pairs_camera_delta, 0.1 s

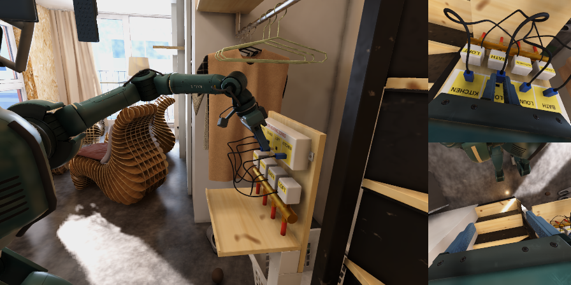R -135 -109 204, -3 96 30, -13 -30 95, 110. L 155 7 719, 47 82 33, -14 -30 94, 17. Base. Camera 1178, 3 -96 -29

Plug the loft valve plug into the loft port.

R: position x=+0 y=+0 z=+0 | L: position x=+6 y=+0 z=+1 rotation rx=+0.0 ry=+0.2 rz=+0.0 grip=-17 | base forward=+0 left=+0 turn_left=+0.0
